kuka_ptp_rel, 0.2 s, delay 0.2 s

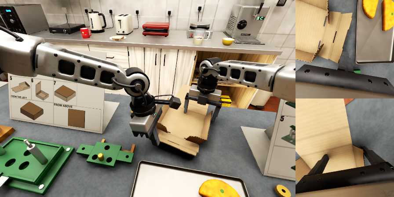R joints 91 18 -110 51 -74 80 53, 569 -169 18, -9 -1 -100, -37 -93 4, 106. L joints 105 23 -115 103 -67 55 -38, 387 10 58, -12 -28 -95, -96 29 3, 0. Torso joints 400. Base. Camera 125 9 427, 79 8 -61, 10 -99 0

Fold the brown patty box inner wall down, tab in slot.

R: PTP_REL {A1 0.01, A2 -0.06, A3 0.02, A4 -0.14, A5 0.03, A6 0.08, A7 -0.09}
R: GRIP(106.1)
L: PTP_REL {A1 -2.24, A2 1.59, A3 3.72, A4 -2.60, A5 0.87, A6 2.70, A7 -16.11}
